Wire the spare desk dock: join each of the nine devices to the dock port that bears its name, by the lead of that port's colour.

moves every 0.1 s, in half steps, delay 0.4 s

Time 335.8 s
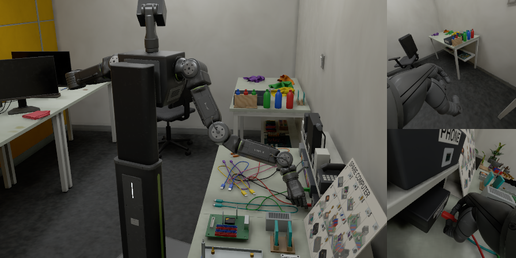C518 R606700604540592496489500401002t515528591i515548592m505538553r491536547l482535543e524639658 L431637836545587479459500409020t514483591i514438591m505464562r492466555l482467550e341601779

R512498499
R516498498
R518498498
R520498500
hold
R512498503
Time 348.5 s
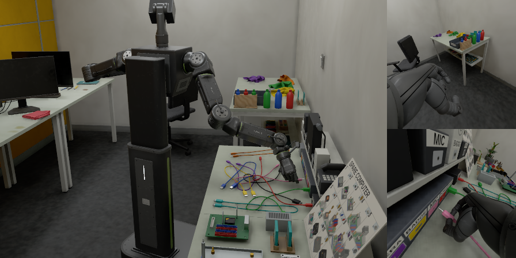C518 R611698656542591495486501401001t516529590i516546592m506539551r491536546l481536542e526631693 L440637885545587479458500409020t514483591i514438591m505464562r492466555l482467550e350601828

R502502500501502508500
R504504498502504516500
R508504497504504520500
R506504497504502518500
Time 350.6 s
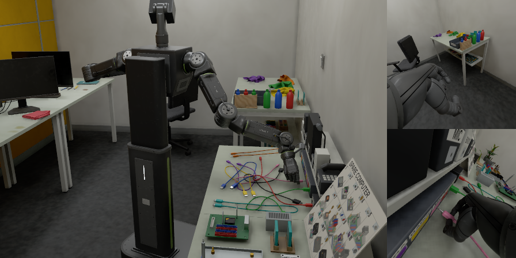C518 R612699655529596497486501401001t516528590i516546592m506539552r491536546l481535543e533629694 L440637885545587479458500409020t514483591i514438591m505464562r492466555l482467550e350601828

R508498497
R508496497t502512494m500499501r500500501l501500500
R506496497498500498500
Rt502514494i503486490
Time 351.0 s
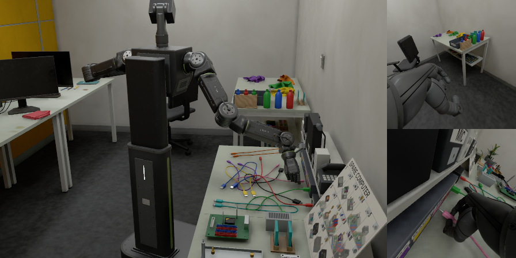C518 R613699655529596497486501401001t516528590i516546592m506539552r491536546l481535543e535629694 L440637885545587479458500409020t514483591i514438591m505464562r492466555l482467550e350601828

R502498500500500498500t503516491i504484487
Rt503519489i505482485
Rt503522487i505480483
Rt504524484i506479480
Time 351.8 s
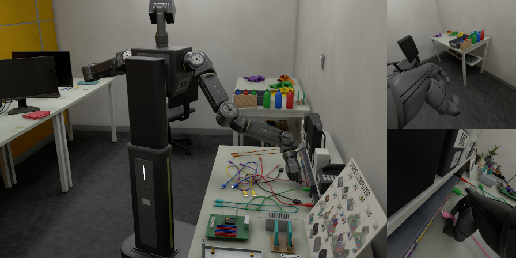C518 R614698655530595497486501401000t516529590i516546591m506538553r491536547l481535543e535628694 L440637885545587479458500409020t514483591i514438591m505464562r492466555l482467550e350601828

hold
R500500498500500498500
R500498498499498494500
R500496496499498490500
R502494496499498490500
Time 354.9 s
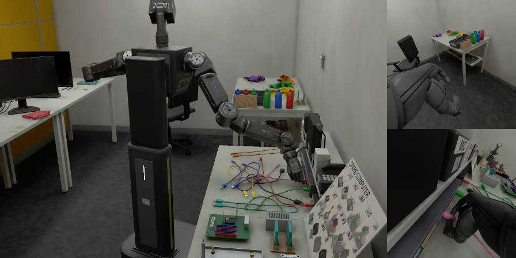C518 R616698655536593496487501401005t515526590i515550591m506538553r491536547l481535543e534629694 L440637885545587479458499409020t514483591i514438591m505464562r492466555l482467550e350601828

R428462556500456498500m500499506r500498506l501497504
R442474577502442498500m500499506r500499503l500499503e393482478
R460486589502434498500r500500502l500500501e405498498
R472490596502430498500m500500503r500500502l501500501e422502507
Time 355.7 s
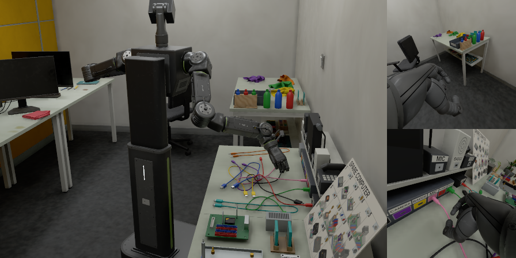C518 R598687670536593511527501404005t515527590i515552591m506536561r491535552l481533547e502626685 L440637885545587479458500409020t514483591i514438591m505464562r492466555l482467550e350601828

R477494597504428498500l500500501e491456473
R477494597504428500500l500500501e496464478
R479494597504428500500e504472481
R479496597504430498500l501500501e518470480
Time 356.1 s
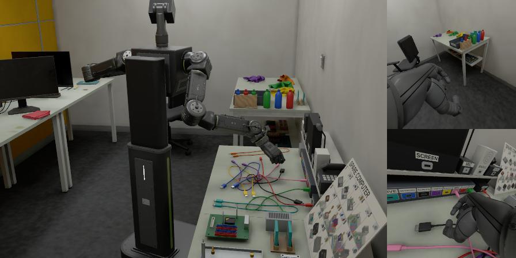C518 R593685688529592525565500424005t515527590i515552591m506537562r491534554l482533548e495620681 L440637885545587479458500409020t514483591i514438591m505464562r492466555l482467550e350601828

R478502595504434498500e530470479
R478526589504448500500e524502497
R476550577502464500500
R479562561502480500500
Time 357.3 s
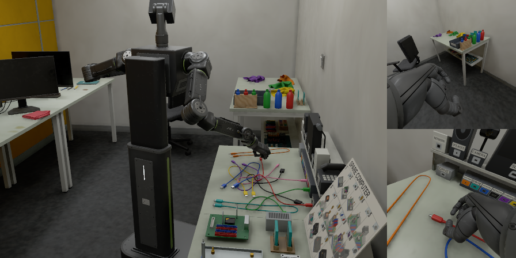C518 R582696726504591541599500490005t515527590i515552591m506537562r491534555l482533550e497621682 L440637885545587479458500409020t514483591i514438591m505464562r492466555l482467550e350601828

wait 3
R504508514500496500500t499497500i499504500
R507516527500494500500t499495500i499505500
R507524529
R506528521500496500500
R503530512
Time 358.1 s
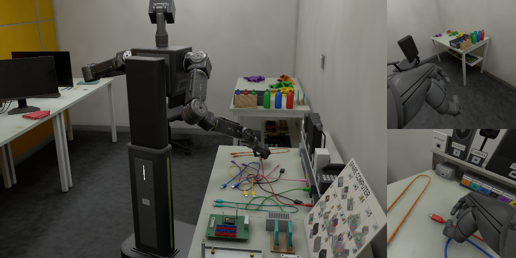C518 R582696726504591541600500490006t515526590i515553591m506537562r491534555l482533550e498621682 L440637885545587479458500409020t514483591i514438591m505464562r492466555l482467550e350601828

R503528506
R500520500
hold
Rt500500501
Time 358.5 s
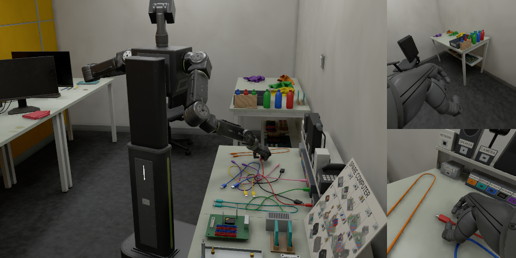C518 R583701730503591541600500493012t514522590i514557591m506537562r491534555l482533550e500625685 L440637885545587479458500409020t514483591i514438591m505464562r492466555l482467550e350601828

R500502500i500500501
hold
Rt500502501i500498501
Rt500504500i500495500
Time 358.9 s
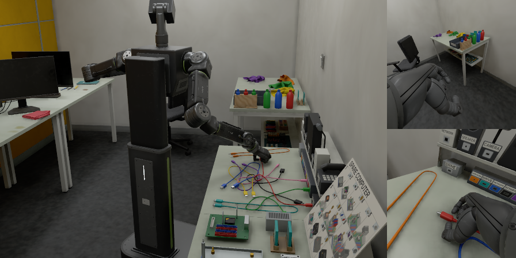C518 R583703730503591541600500493012t514522590i514557591m506537562r491534555l482533550e501626685 L440637885545587479458500409020t514483591i514438591m505464562r492466555l482467550e350601828

hold
Rt500504500i501495500
Ri501495500
hold
Rt499502500i500495500
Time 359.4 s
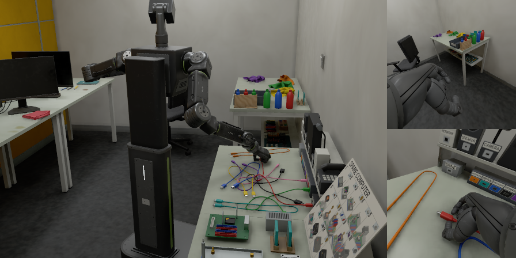C518 R583703730503591541600500493007t515525590i515553591m506537562r491534555l482533550e501626685 L440637885545587479458500409020t514483591i514438591m505464562r492466555l482467550e350601828

Rt500502499i501496498
Rt501514493i503487491m500500498r500500498l500500499
Rt503523485i505480483m500500497l500500498
R502498500t503525482i505478480r500500498
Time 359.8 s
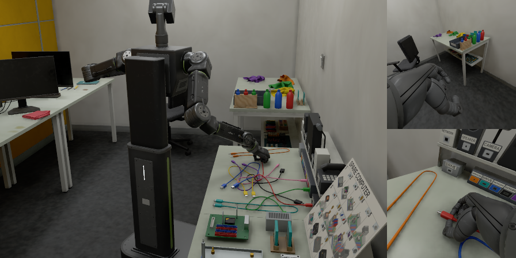C518 R583703730503591541600500493004t515527590i515549592m506537562r491534555l482533550e501626685 L440637885545587479458500409020t514483591i514438591m505464562r492466555l482467550e350601828

R502486500t503526482i506476480m500500497r500500498l501500498
R502470498i506477481r500500498l501501498
R504448496500504500500t502521487i504479485m500500497r500500498
R509430489502510500500t502517490i504482488r500500498l500500498
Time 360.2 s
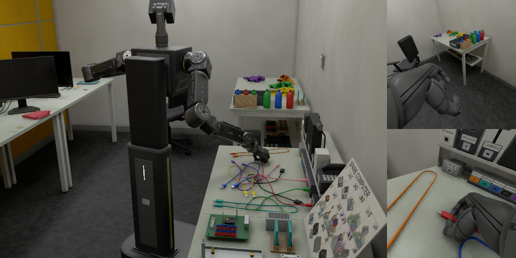C518 R583703730503591541600500493002t515527590i516548591m506537559r491534553l482533548e501626685 L440637885545587479458500409020t514483591i514438591m505464562r492466555l482467550e350601828

R523418475508524499500t501513492i503486491m500500497r500500498l500500498
R538414458514540498500t501514492i503485490r500500498
R552408444520552496500t501517489i504483487m500500498r500501498l500500498
R557404435519560494500t502520487i505481485m500501498r500501498l500501498
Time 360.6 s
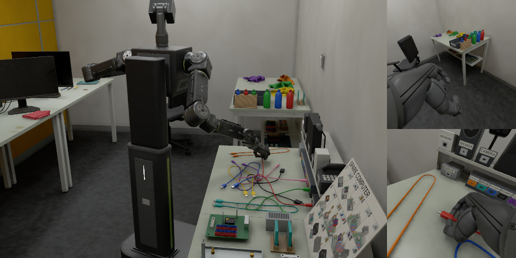C518 R584695730504591541600500491002t515528591i516548592m506537556r491534551l482534546e499624684 L440637885545587479458500409020t514483591i514438591m505464562r492466555l482467550e350601828

R550416424515566492500t502522485i505479483
R538438411511570493500t503524483i506477480r500501499e477546549
R523464399506570495500t504526480i507476477r500501499
R510484390502570498500
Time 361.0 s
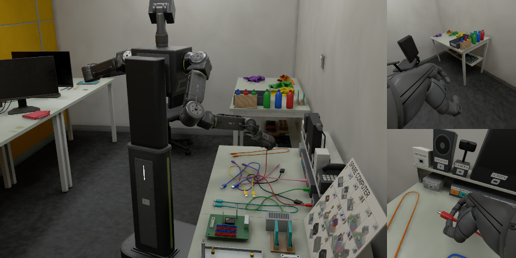C518 R593678721518586547593500463002t515528590i515548592m506537554r492535548l482534543e493625686 L440637885545587479458500409020t514483591i514438591m505464562r492466555l482467550e350601828

R503498385500570498500
R501504383498572500500
R503504383498572500500
R505504383498572502500e542536536
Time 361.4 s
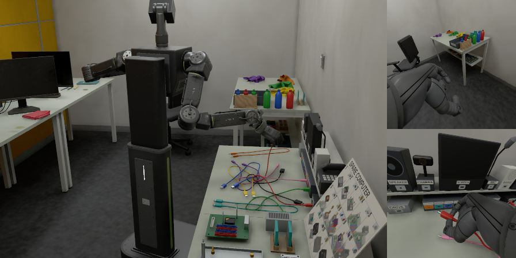C518 R599669704539583539570501428002t516528591i515548592m506538553r492536547l482535543e490633694 L440637885545587479458500409020t514483591i514438591m505464562r492466555l482467550e350601828

R507512381498568504500e557526522
R511524378497564506500e570518512
R519546379497552512500e580506499
R525566384496538519500
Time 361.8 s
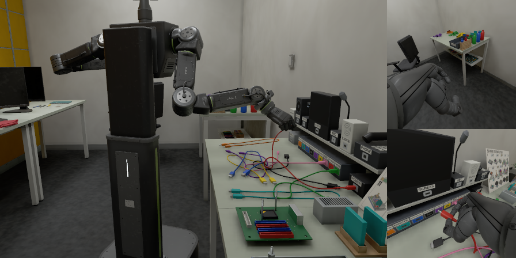C513 R599572532548583528550501413002t516528591i515548592m506538553r492536547l482535543e492543533 L405540702548587487476500403020t514483591i514438591m505464562r492466555l482467550e327504630

R548580399494526522500
R547584411494520522500
R541578437497516516500
R535570463497512512500
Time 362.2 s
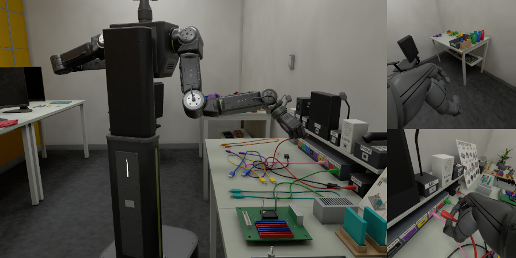C513 R606579511549587510519501402002t516528591i515548592m506538553r492536547l482535543e505544535 L405540702548587487476500403020t514483591i514438591m505464562r492466555l482467550e327504630

R527558482498510506500
R523548494
R514530499498504500500
R508516501
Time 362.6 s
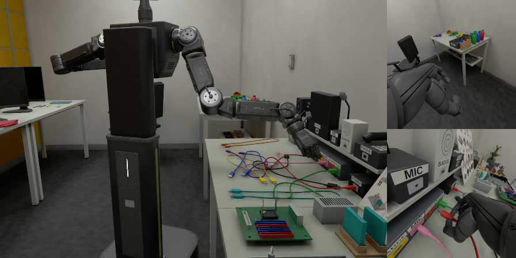C513 R613594498540592504508501400002t516528591i515548592m506538553r492536547l482535543e521541537 L405539702548587487476500403020t514483591i514438591m505464562r492466555l482467550e327504630

R502506500500502500500t502524481i506476478
Rt501521485i505479483m500501499r500501499l500501499
Rt500517489i504483487m500501498r500501498
Rt499512493i503486491
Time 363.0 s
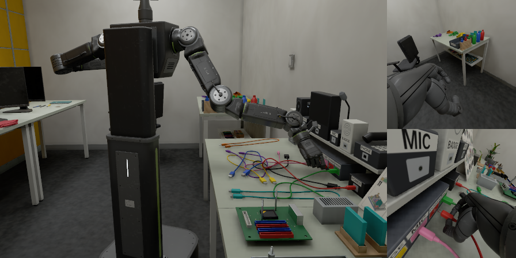C513 R617600497539592502504500400002t516528591i515548592m506538553r492536547l482535543e528540540 L405540702548587487476499403020t514483591i514438591m505464562r492466555l482467550e327504630

Rm500499500
Rr500500501l500500501
hold
hold
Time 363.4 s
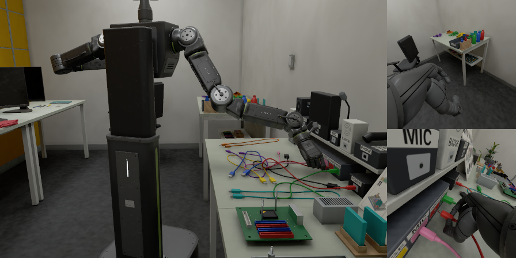C513 R617600497539592502504501400003t516528591i515548592m506539551r492537546l481536542e528540540 L405540702548587487476500403020t514483591i514438591m505464562r492466555l482467550e327504630

hold
hold
R498500500
hold
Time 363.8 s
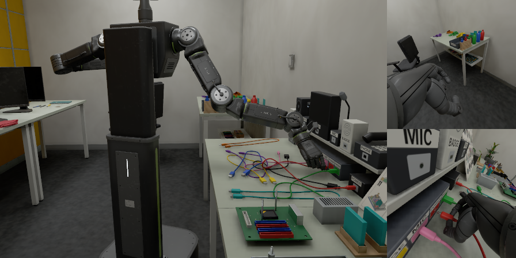C513 R617600497539592502504501400003t515527590i515547592m506538552r492537547l481536542e528540540 L405540702548587487476500403020t514483591i514438591m505464562r492466555l482467550e327504630

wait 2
R500498500500506500500
R502498502498514498500
R502498502498518496500
R504498500498516496500
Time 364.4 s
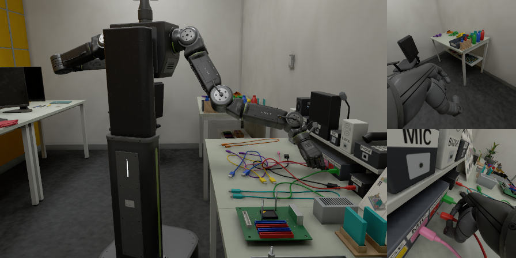C513 R616600497539592502504501400003t514527590i515548592m506538552r492537547l481536542e528540540 L405540702548587487476500403020t514483591i514438591m505464562r492466555l482467550e327504630

R504498500500512498500
R504498500
R504500500
R504500500
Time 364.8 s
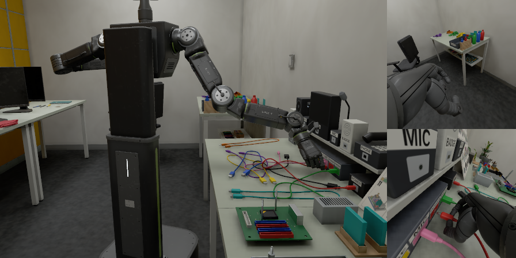C513 R617600498541591498495500400003t514527590i515548592m506538552r492537547l481536542e530540542 L405540702548587487476500403020t514483591i514438591m505464562r492466555l482467550e327504630

R506500500
R506498498
R508498499
R510498501
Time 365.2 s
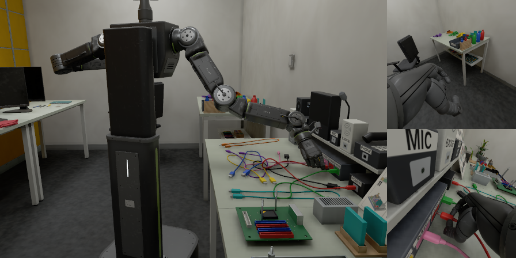C513 R618600498541591497492500400003t514527590i515548592m506538552r492537547l481536542e532540543 L405540702548587487476500403020t514483591i514438591m505464562r492466555l482467550e327504630

Rt503516491i504484488m500500501
Rt504519490i504482486l501499500
Rt505521487i505480483
Rt505523485i505478481
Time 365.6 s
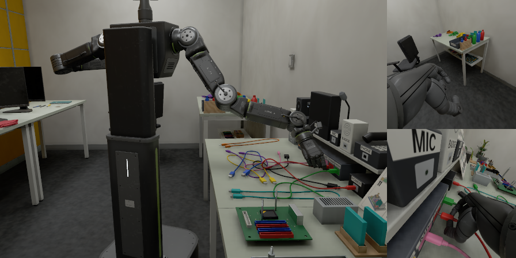C513 R619600497541591497492500400002t513528590i515548592m506538552r492537547l481536542e533539543 L405540702548587487476500403020t514483591i514438591m505464562r492466555l482467550e327504630

R504500500t506525482i506476478
R502500500t506526481i506476476
R496500500
R488500499
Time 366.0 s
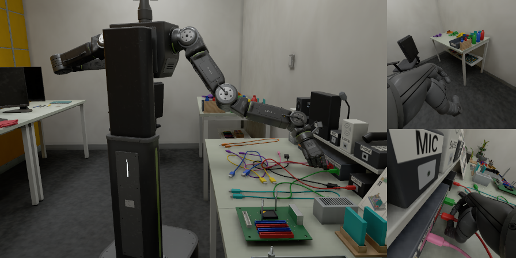C513 R619600497541591497492500400002t513528590i516548592m506538553r492537547l482535542e533539543 L405540702548587487476500403020t514483591i514438591m505464562r492466555l482467550e327504630

R486500499
R490500499t505523485i505478480
Rt505518489i504481485m500501498r499500499l500501499
Rt504514492i503484488
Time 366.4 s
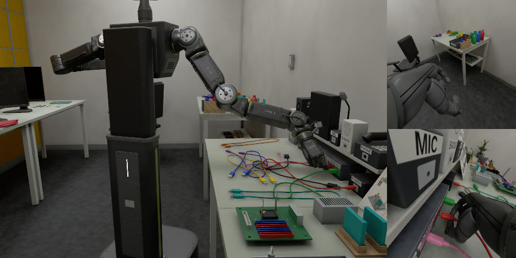C513 R618600497541591497492500400002t513528590i516548592m506538553r492537547l482535542e532539543 L405540702548587487476500403020t514483591i514438591m505464562r492466555l482467550e327504630

Rt504512493i503486490m500501499
Rm500500501l500500501
hold
hold
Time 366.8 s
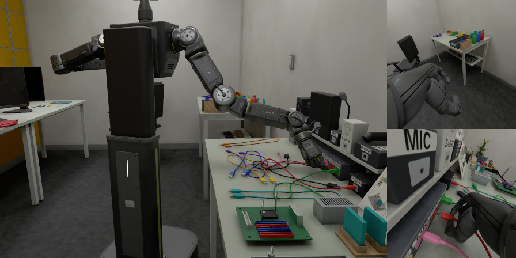C513 R617600497541591497492500400003t514528591i516548592m506538551r491537546l482536542e531540542 L405540702548587487476500403020t514483591i514438591m505464562r492466555l482467550e327504630

hold
hold
hold
R500500500500490498500
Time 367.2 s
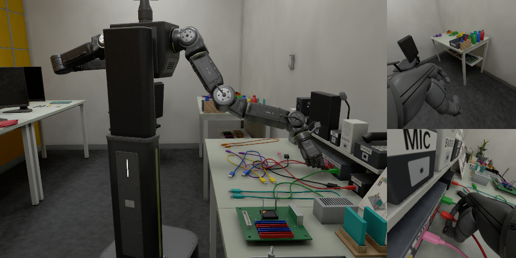C513 R617600497541591497492500400003t516527590i515547591m506538552r491537546l481536542e531540542 L405540702548587487476500403020t514483591i514438591m505464562r492466555l482467550e327504630

R500500498500480498500
R500500498500476498500
R500500498500478500500
R500500500500484500500
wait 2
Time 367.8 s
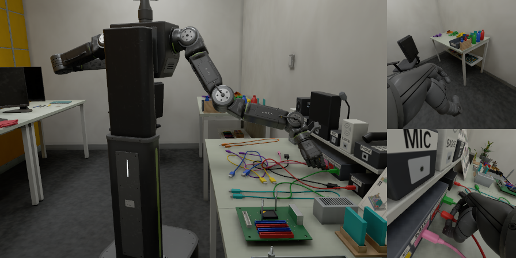C513 R617600497542591501503500400003t516527590i515547591m506538552r491537546l481536542e529540541 L405540702548587487476500403020t514483591i514438591m505464562r492466555l482467550e327504630

hold
hold
hold
hold
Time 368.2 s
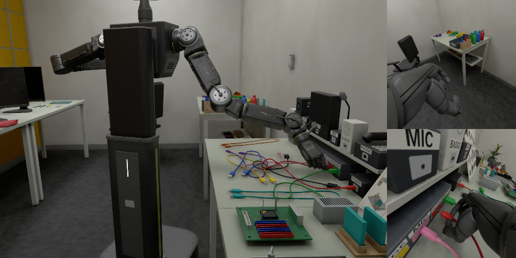C513 R617600497541591503508500400003t516527590i515547591m506538552r491537546l481536542e527540539 L405540702548587487476500403020t514483591i514438591m505464562r492466555l482467550e327504630

R502500500500498502500
R504500500
hold
R506498500
R508498501
R510498499t500514493i503488492r500500501
R510498499t500515492i503486491
Rt501518490i504484489
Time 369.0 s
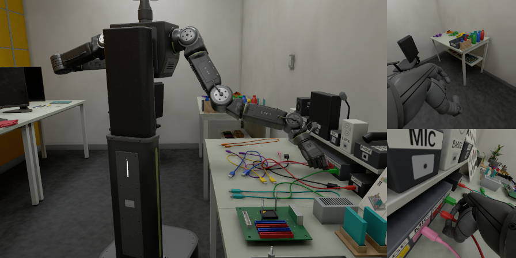C513 R618600497540591504509500400003t516527590i515547591m506538552r491537546l481536542e528540539 L405540702548587487476500403020t514483591i514438591m505464562r492466555l482467550e327504630

R508500501t502520488i504482486
Rt503523485i505480483
Rt504525483i506478481
Rt504527480i506476478
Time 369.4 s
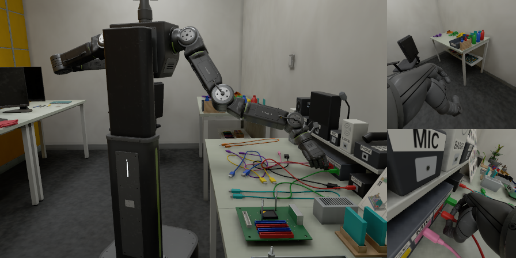C513 R619600497540591504509500400003t515527590i515547591m506538552r491537547l481536543e530539540 L405540702548587487476500403020t514483591i514438591m505464562r492466555l482467550e327504630

hold
R506500502
R508498505500502500500
R510498505
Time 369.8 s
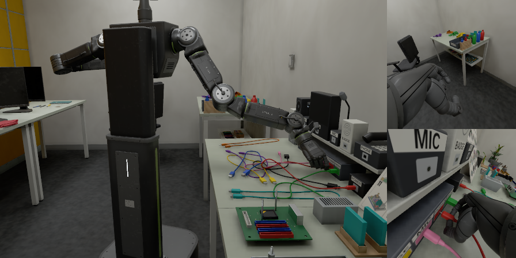C513 R619600497540591504509500400003t514527591i515547592m506538552r491537547l481536543e530539540 L405540702548587487476500403020t514483591i514438591m505464562r492466555l482467550e327504630

R514498503
R514500503
R516498503500500500500
R516498503
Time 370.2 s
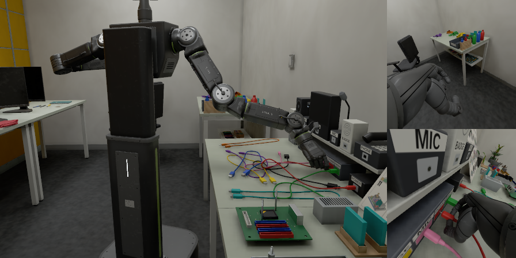C513 R619600497540591503508500400002t514528591i515548592m506538552r491537547l481536543e530539540 L405540702548587487476500403020t514483591i514438591m505464562r492466555l482467550e327504630

hold
hold
hold
R510498503
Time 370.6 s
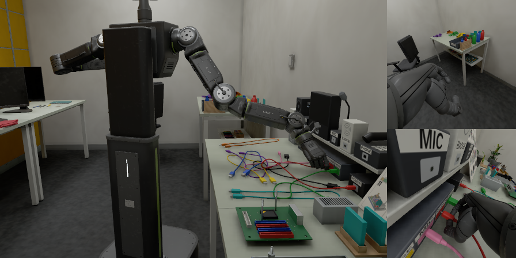C513 R620600498540592503508500400002t514528591i515548592m506538552r491537547l481536543e532538540 L405540702549587487476500403020t514483591i514438591m505464562r492466555l482467550e327504630

R506500500
R504500500
R500502500
hold
hold
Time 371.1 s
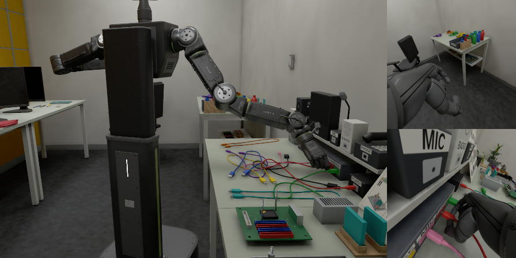C513 R620601498540592503508500400002t514528590i515548592m506538552r491537547l481536543e532538540 L405540702549587487476500403020t514483591i514438591m505464562r492466555l482467550e327504630

hold
Rt504521487i505480485
R502500498t501508496i501492496
Rt500499500i500501500
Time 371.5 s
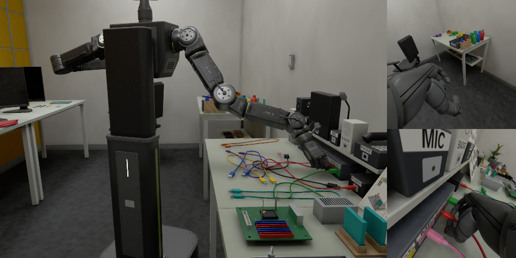C513 R620601498540591503508500400002t514529590i515548592m506538552r491537547l481536543e531539540 L405540702548587488476500403020t514483591i514438591m505464562r492466555l482467550e327504630

R500500498t500499500
R494500500500504498500t500498500i500502500
R488502497500508496500t500498500i500502500
R484504499500510494500t500496500i500504500
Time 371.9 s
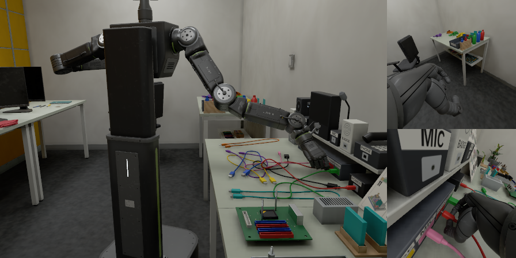C513 R620601498540591503508500400004t514527591i515548592m506538552r491537547l481536543e531539540 L405540702548587487476500403020t514483591i514438591m505464562r492466555l482467550e327504630

R482504499500508494500
R486502499500506496500
Rt500501500m500499504r500498502l500499501
Rt500502500m500499505r500499503l501498503
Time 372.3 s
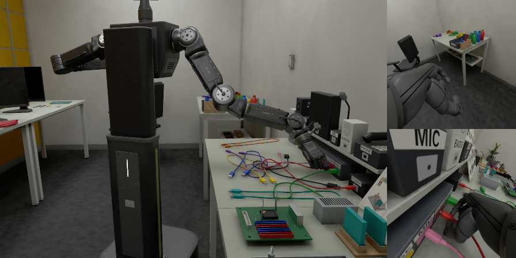C513 R618601497542591502504500400007t514525591i515551592m506538552r491537547l481536543e529540541 L405540702548587487476500403020t514483591i514438591m505464562r492466555l482467550e327504630

Rt500503500m500498507r500499504l501498505
Rm500499506l501499503
Rt501502500i500497500m500500505r501499505l501499505
R502498502t500504500i500494500
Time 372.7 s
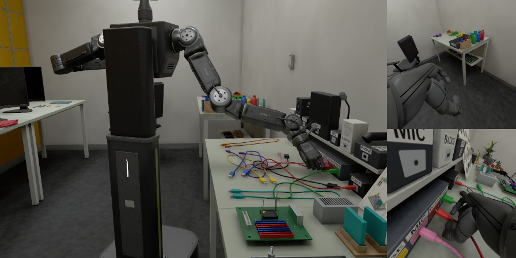C513 R617601497544590501502500400009t514524591i515553592m506537555r491535549l481535544e528541541 L405540702548587487476500403020t514483591i514438591m505464562r492466555l482467550e327504630

R502498504r500499503
hold
Rt501501498i501496498
Rt501509494i502489493m500500498r500500498l500500498
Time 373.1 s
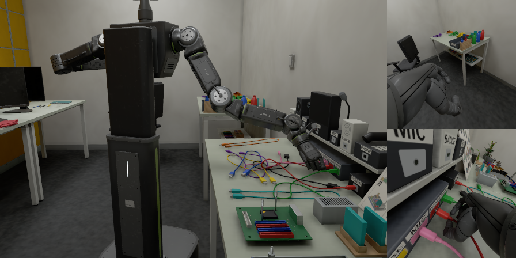C513 R617601497544590501502500400005t514526591i515551592m506537562r492534554l482533550e528541541 L405540702548587487476500403020t514483591i514438591m505464562r492466555l482467550e327504630

Rt502511493i503488492m500500497
Rt501510495i501490494r500500497
Rt502513493i500488492m500500497l501500498
R504496498t502509495i502492495r500500498
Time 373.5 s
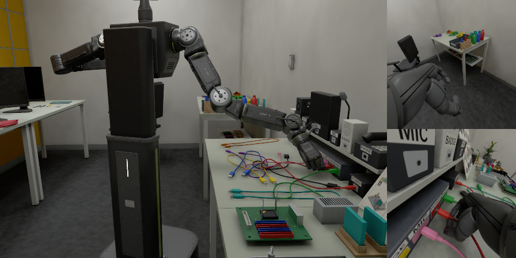C513 R617602498544590501501500400002t514527590i518547592m506537561r492534554l482533549e528541541 L405540702548587487476500403020t514483591i514438591m505464562r492466555l482467550e327504630

R508492497t502509496i501493496m500500497r500500498l501500498
R514492499t502510495i501492495r500500498l500500498
R518494501t503511494i502490494m500500497r500500498
R522498502t503512493i502489493r500500498l500500498
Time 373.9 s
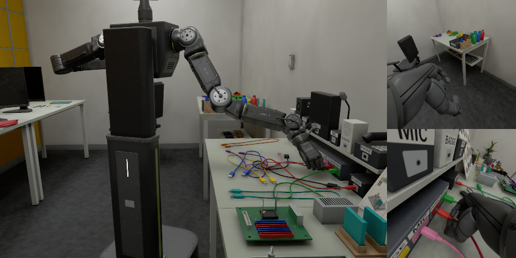C513 R617601498544590501502500400001t514528590i516546591m506537558r492534552l483533547e528541541 L405540702548587487476500403020t514483591i514438591m505464562r492466555l482467550e327504630

R524498504t504513493i502488493m500500498r500501498
R522498506t505514494i503487492m500501498l500501498
Ri502486491r500501499
R518500503r500501499
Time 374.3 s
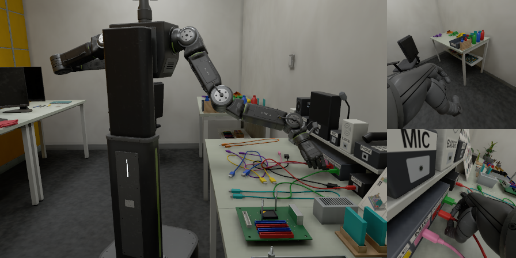C513 R618600497544590501501500400000t511530588i516545590m506537555r492534550l482533545e529540541 L405540702549587487476500403020t514483591i514438591m505464562r492466555l482467550e327504630

R514502499t507511496i503486491l500501499
R506502498t507510497i503488492
R500502500t507509498i503489493r499501499
R498502500t506508498i502490494l500501500
